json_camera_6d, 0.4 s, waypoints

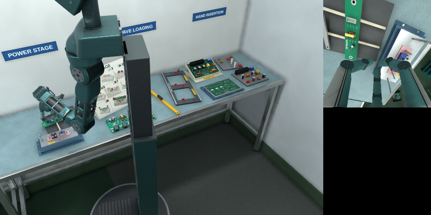R -620 72 1586, 1 79 62, 30 59 -75, 16, tips 0 -19 150, 12 7 149, -13 8 149. Base. Camera 1145, -1 -78 -62
{"arm": {"position": [-0.620, 0.072, 1.586], "rotation": [0.953, -0.198, 0.231, 0.304, 0.587, -0.751], "gripper": 0.016, "thumb": [0.000, -0.019, 0.150], "index": [0.012, 0.007, 0.149], "middle": [-0.013, 0.008, 0.149]}, "base": [0.000, 0.000, 0.000]}

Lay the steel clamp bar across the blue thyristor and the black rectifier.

{"arm": {"position": [-0.659, -0.004, 1.729], "rotation": [0.895, -0.286, 0.343, 0.446, 0.554, -0.703], "gripper": 0.029, "thumb": [0.000, -0.023, 0.153], "index": [0.020, 0.011, 0.152], "middle": [-0.019, 0.012, 0.152]}, "base": [0.000, 0.000, 0.000]}
